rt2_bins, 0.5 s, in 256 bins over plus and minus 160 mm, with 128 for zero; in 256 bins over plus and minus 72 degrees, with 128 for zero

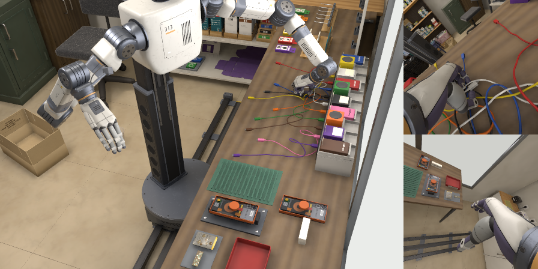R 360 -479 371, 0 0 -100, 100 0 0, 96, tips 15 -12 123, 21 106 124, 4 106 125, -13 107 122, -28 104 102. L 360 534 1, -5 10 -99, 95 30 -2, 11, tips 17 -29 106, 17 -66 108, 6 -44 74, -10 -40 66, -22 -39 60. Base. Camera 1319 -883 1237, -58 47 -66, 67 74 -6

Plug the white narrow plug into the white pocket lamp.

0 128 128 128 128 128 128 0 128 128 128 128 128 128 128 128 128 128 128 128 128 128 128 128 128 127 128 128 128 224 129 128 128 128 128 128 128 128 128 128 128 128 128 128 128 128 128 128
